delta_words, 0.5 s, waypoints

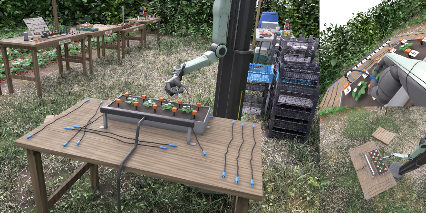R 135 587 1656, 41 41 -82, -90 3 -44, 0, tips 21 44 127, 25 67 130, 8 54 76, -14 51 68. Base. Camera 1507, 1 38 93, 100 -3 0

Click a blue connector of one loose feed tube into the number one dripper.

R right 14 down 3 near 31 ccw 5 tipright 3 open 1t507522489i505478484m500500500r500500500 B500500500
